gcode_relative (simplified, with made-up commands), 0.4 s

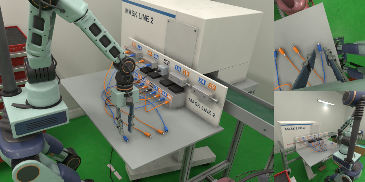R 284 -261 54, 0 -9 -100, -100 4 -1, 30. Base. Camera -151 -991 696, 48 73 -48, 85 -53 5

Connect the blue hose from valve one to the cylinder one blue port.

G91 G1 X-0.9 Y-0.4 Z-28.4 A0.1 B0.0 C-1.6 S30.4
